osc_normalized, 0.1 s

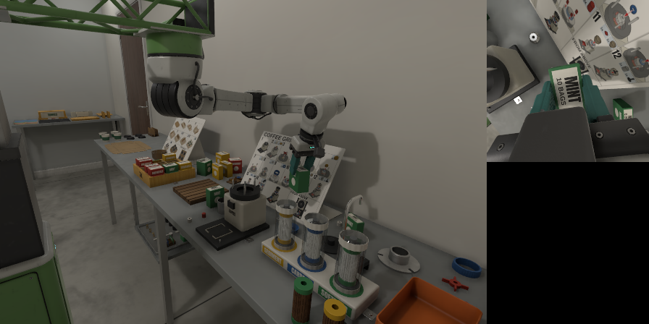R 679 -158 204, 13 33 -93, 93 -36 0, 41. Base. Camera 23 -685 483, 59 75 -30, 79 -62 1

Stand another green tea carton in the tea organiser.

[-0.024, 0.178, -0.014, 0.002, -0.001, 0.032, 0.19, 0.000, 0.000, 0.000]
